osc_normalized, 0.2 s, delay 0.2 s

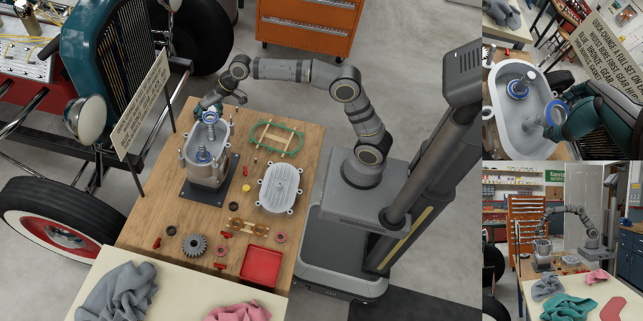R 607 54 1014, 0 0 -100, 87 49 0, 47, tips 13 10 105, 18 69 106, 3 69 105. Base. Camera 273 860 2028, 15 -54 -83, -96 -28 1

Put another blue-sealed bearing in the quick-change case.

[-0.005, -0.003, -0.007, -0.006, -0.001, 0.001, 0.21, 0.000, 0.000, 0.000, 0.000, 0.000, 0.000, 0.000, 0.000, 0.000, 0.000, 0.000, 0.000]
